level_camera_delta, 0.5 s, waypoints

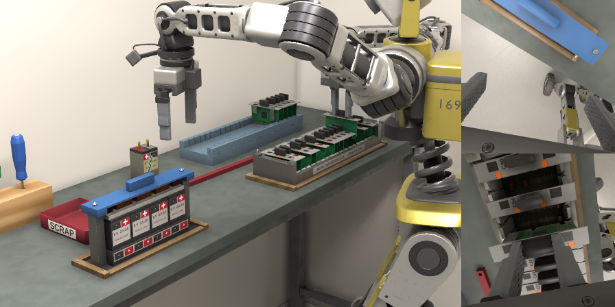R 304 569 2063, 3 100 4, 78 0 -63, 31. L -106 422 1441, 0 100 0, 35 0 94, 110. Base. Camera 687, 0 32 95, 100 1 0

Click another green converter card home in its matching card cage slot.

R500538500501500500471 L500500500
